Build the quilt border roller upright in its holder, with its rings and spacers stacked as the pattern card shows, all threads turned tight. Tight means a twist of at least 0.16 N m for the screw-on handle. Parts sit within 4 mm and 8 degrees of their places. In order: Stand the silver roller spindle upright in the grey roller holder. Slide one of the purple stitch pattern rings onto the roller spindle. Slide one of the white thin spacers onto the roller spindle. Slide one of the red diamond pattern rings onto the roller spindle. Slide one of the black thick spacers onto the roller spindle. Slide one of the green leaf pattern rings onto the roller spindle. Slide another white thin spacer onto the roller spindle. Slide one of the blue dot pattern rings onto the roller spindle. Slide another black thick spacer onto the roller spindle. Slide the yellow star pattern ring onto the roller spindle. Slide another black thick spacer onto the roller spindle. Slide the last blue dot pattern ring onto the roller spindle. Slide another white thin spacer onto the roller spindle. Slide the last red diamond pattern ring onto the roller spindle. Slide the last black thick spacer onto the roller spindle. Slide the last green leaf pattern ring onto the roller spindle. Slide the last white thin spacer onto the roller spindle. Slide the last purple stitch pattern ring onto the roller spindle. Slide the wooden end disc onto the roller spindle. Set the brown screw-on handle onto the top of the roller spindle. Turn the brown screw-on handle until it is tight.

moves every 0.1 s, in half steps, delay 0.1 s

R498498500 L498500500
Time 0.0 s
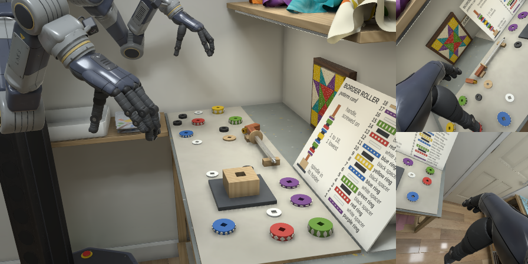C521 R462561413500600500597500474096t515488623i521606624m504606625r487607622l472604602e397563455 L491558588500600500403500526096t515512623i521394624m504394625r487393622l472396602e431557644

B502497505
B507488517
B513476533
B520466548
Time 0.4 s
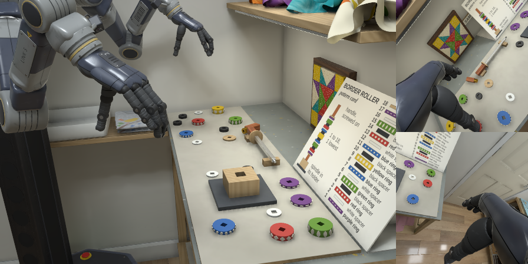C521 R470560413500600499598500479096t515488623i521606624m504606625r487607622l472604602e404563450 L491559590500600499402500521096t515512623i521394624m504394625r487393622l472396602e428557642

B525459559
B528454566
B528453568
B527455565
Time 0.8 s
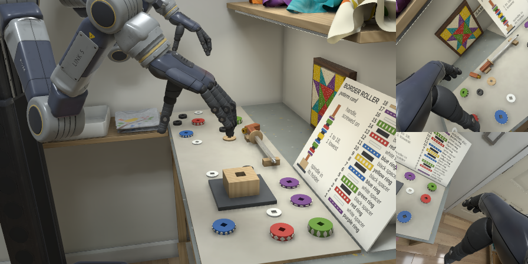C521 R499561411500600500600500495096t515488623i521606624m504606625r487607622l472604602e422563440 L489559589500600500400500505096t515512623i521394624m504394625r487393622l472396602e420557633

R494496506 L494498506 B524461558
R494496506 B519469546
B513479531
B506490515
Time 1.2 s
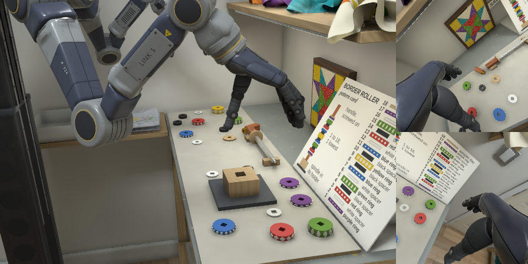C521 R525561415500600500599500511096t515488623i521606624m504606625r487607622l472604602e447563432 L488558589500600500401500488096t515512623i521394624m504394625r487393622l472396602e411557621

hold
hold
hold
L502500498
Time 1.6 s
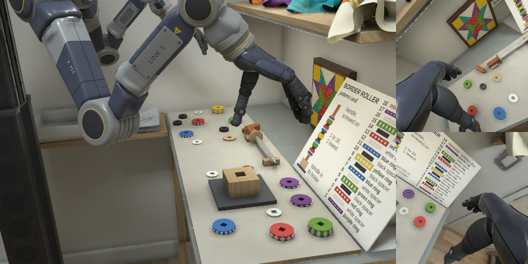C521 R527560417500600500599500513096t515488623i521606624m504606625r487607622l472604602e451563431 L486558591500600500401500487096t515512623i521394624m504394625r487393622l472396602e410557619

hold
hold
hold
hold
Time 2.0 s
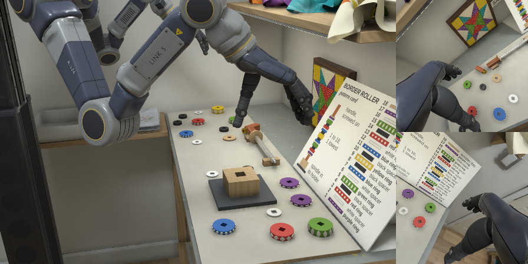C521 R528561417500600500599500513096t515488623i521606624m504606625r487607622l472604602e451563431 L488559590500600500401500487096t515512623i521394624m504394625r487393622l472396602e410557619

hold
hold
R500508500e502508500 L500508500e502508500
R500524500e502522500 L500522500e502522500
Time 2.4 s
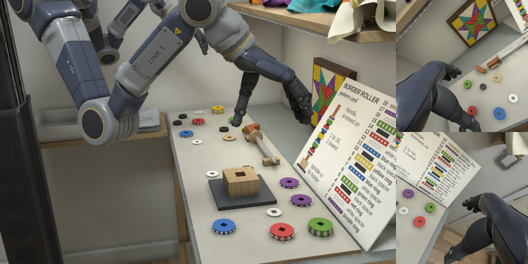C521 R527561417500600500599500513096t515488623i521606624m504606625r487607622l472604602e451563431 L487559590500600500401500487096t515512623i521394624m504394625r487393622l472396602e410557619

R498538500e500536500 L498538500e500536500
R496542500e500542500 L496544500e498544498
R496540500e500542500 L496542500e502542500
R498530500e504536498 L498530500e506534504
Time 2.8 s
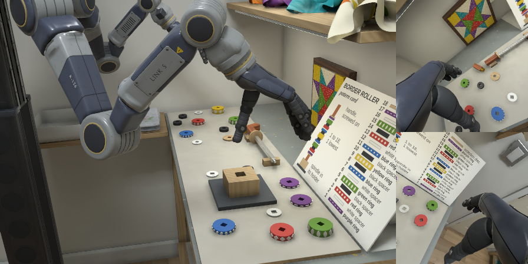C521 R527569417500600500599500513096t515488623i521606624m504606625r487607622l472604602e451570431 L487567590500600500401500487096t515512623i521394624m504394625r487393622l472396602e410564619

R498514500 L498514500e506516504
hold
hold
hold
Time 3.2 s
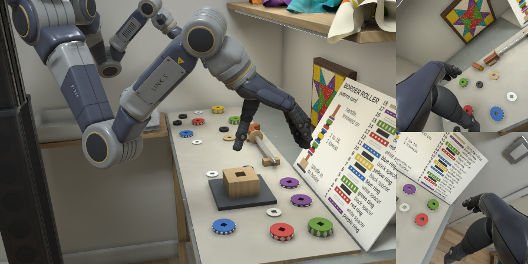C521 R527572417500600500599500513096t515488623i521606624m504606625r487607622l472604602e451574431 L487570590500600500401500487096t515512623i521394624m504394625r487393622l472396602e410568619

hold
hold
Li499500500m500505500r500501500
Li497500500m500529496r500518501l500505503
Li496500500m501553477r500547490l503533506
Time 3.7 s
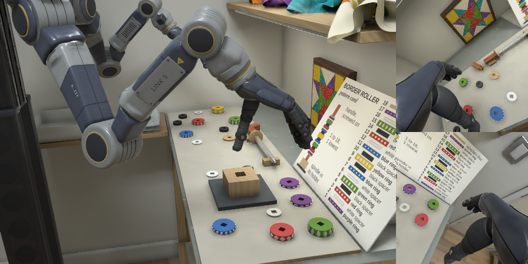C521 R527572417500600500599500513096t515488623i521606624m504606625r487607622l472604602e451574431 L487570590500600500401500487096t515512623i520394624m504398625r487394622l472396602e410568619

Li495500500m502552460r502562461l507560489
Lm502530456r503543450l507556460
Lm501510472r502517459l502528455
Lm500501489
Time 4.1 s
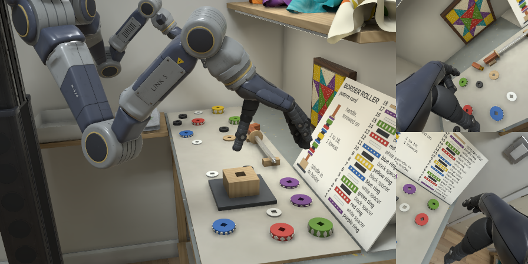C521 R527572417500600500599500513096t515488623i521606624m504606625r487607622l472604602e451574431 L487570590500600500401500487072t515512623i515395624m506456577r490460573l478462571e410568619

Lm500500497r500500494l501500492
Lr500500497l501500496
Ll501500498
hold
Ll500500499
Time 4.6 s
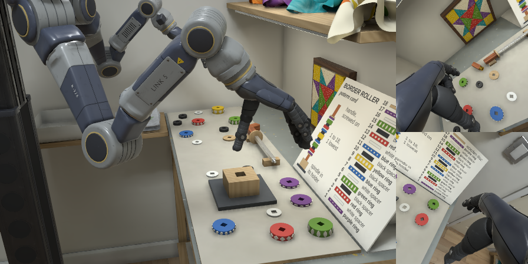C521 R527572417500600500599500513096t515488623i521606624m504606625r487607622l472604602e451574431 L487570590500600500401500487072t515512623i515395624m506456574r490460566l479461560e410568619

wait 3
R501512512504494502500 L514514489504500500500t500496501i500510502
R503528526510488502500 L533530476510500502500t500488502i500517502
R506544540516482499500 L550544464514500501500t500489501i500516501
R506554548520478499500 L560552457518500501500t500488500i500511500
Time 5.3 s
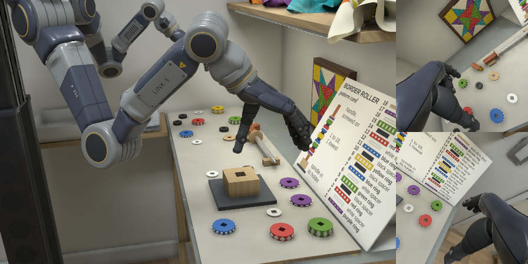C521 R528576421499600505598500519096t515488623i521606624m504606625r487607622l472604602e450576433 L492575587499600505401499487057t515504625i515408626m506456574r490460566l478461560e416569618

R508558552522476499500 L566558453520500501500t500490500i500511500
R508560554522476499500 L568560453520500501500t500489500i500512500
R508560554520476503500 L568560453520500501500t500488500i500511500e573488477
R508558554518476507500 L566560453520500501500t500490500i500505500e575486471
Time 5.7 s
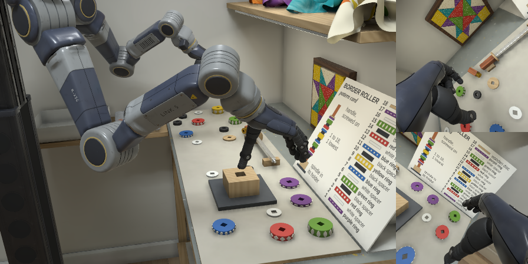C521 R530588431497598519594496534096t515488623i521606624m504606625r487607622l472604602e448579437 L505586579497598517401499487039t515493625i515421626m506456574r490460566l478461560e427568614

R510556554519476513500 L568560453520500501500t500490500i500504500e574488461
R510554550517478515500 L568560453520500501500t500499500i500506499e574486453
R510552548517480515500 L568560453520500501500t501487498i502518496m500500498r500499498l501499498
R508548546517480515500 L568560453520500501500t500499500i500501500m500501500r500499500l501500500
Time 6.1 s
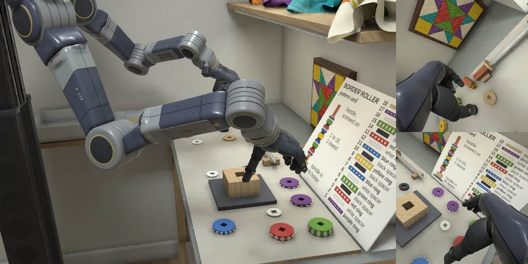C521 R532602444482593532586499551096t515488623i521606624m504606625r487607622l472604602e453577438 L522601568495594534401499487024t515482625i515430625m506456574r490460566l479461560e448564603

R506538536513484511500 L566560455518502499500t501488498i501506499m500500499r500500499l500500499
R503526526508488506500 L562554459516502499500t499503501i499490502m500500501r500500501l500500501
R501514516506494502500 L549544468514500499500
L535530476510500500500t499505501i499493501r500500501
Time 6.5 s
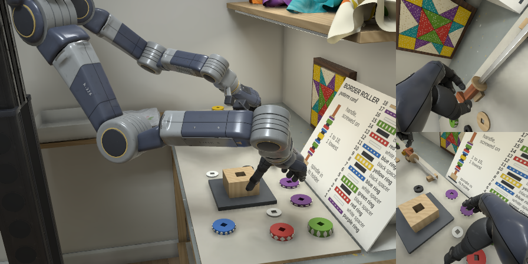C521 R534610452471588537579500561096t515488623i521606624m504606625r487607622l472604602e457574439 L536613559494588547401499488016t516475624i516432625m506456574r490460565l479461559e460561587

L518514489
hold
hold
hold
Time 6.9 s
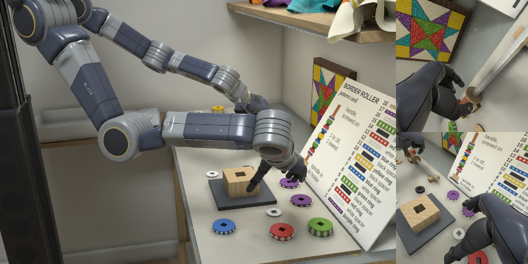C521 R534610452471588538579500561096t515488623i521606624m504606625r487607622l472604602e457574439 L540616556494587550401500488021t515478625i515428626m506456574r490460566l479461560e461560584

L498500500
hold
hold
R496496502
